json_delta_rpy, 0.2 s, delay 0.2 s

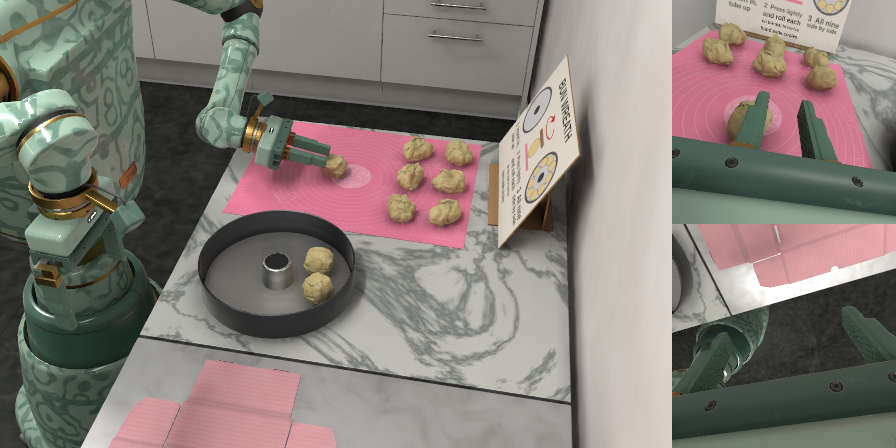R 342 -418 308, 0 0 -100, 0 -100 0, 110. L 438 232 68, 97 9 -22, 10 -100 0, 30. Base. Camera 794 -999 964, -20 74 -64, 97 26 0

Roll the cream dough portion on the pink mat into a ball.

{"left": {"position": {"x": 21.3, "y": 11.6, "z": -5.4}}}
